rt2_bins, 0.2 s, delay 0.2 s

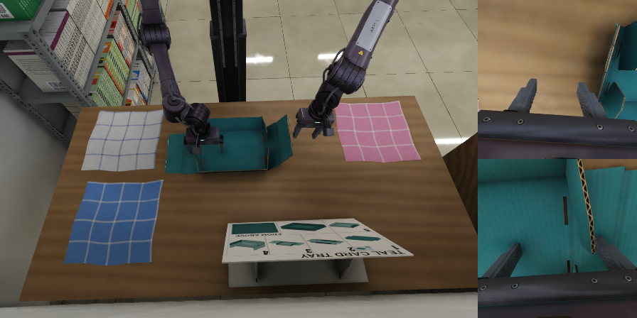R 461 -106 15, 0 0 -100, -2 -100 0, 110. L 467 256 92, 0 -14 -99, -2 -99 14, 60. Base. Camera 964 12 871, -47 0 -88, 5 100 -2

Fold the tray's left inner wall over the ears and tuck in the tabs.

0 128 128 128 128 128 128 0 128 112 135 128 128 128 115 128 128 128
